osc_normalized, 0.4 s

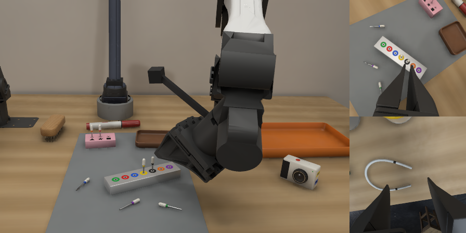R 399 -298 127, 0 -2 -100, 4 100 -3, 75. L 370 98 71, -40 -43 -81, -74 67 1, 10. Camera 908 45 344, -93 13 -36, 12 99 5

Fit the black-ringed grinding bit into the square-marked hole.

[0.000, 0.000, 0.000, 0.000, 0.000, 0.000, -1.00, -0.032, -0.024, -0.139, 0.000, -0.018, 0.001, 0.73]
